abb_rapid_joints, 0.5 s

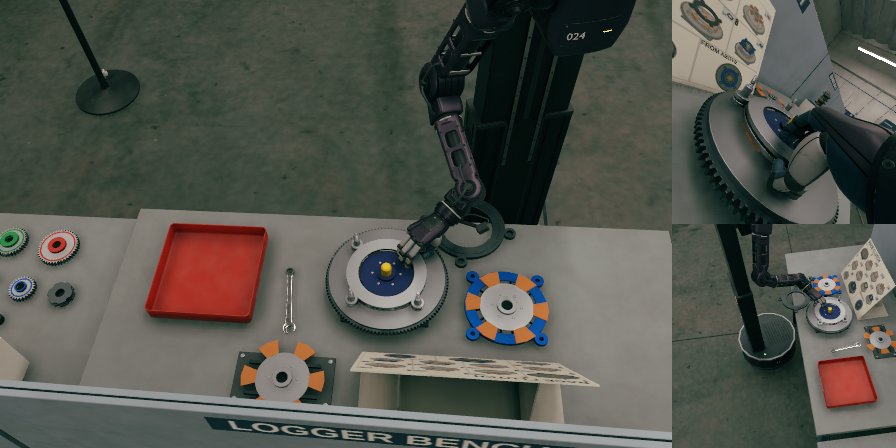R joints -21 17 -5 91 -53 -62 105, 307 -379 913, 23 -36 -91, 35 -84 42, 37, tips 14 20 91, 18 69 106, 4 69 105, -10 69 103, -18 32 46. Torso joints 930. Base. Camera 1069 -588 2170, -58 3 -81, 15 99 -7
MoveAbsJ [-21.0,17.5,-5.0,90.9,-53.2,-62.3,105.3], vmax, fine, tool0;
g_MoveTo 36.6;
Set_thumb [13.8,19.6,90.7];
Set_index [17.8,68.7,105.6];
Set_middle [3.8,69.0,105.5];
Set_ring [-10.1,69.1,102.6];
Set_little [-17.7,31.7,46.0];
Set_torso [929.8];
Set_base [0.0,0.0,0.0];

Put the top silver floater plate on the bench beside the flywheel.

MoveAbsJ [-20.7,18.5,-4.2,90.4,-51.9,-61.4,104.9], vmax, fine, tool0;
g_MoveTo 36.5;
Set_thumb [13.7,19.0,89.8];
Set_index [17.7,68.0,105.0];
Set_middle [3.8,68.3,104.7];
Set_ring [-10.0,69.0,102.6];
Set_little [-17.6,31.2,45.7];
